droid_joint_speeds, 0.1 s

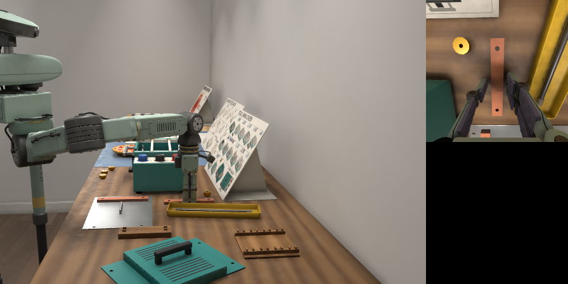R joints 31 106 -89 101 -75 88 42, 699 177 25, 0 0 -100, 47 -88 0, 38. Torso joints 618. Base. Camera 1199 -1028 473, -32 93 -20, 94 33 2

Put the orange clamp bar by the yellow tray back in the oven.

[0.00, -0.01, -0.01, 0.01, -0.01, -0.01, 0.01, 0.68, 0.000, 0.000, 0.000, 0.00]
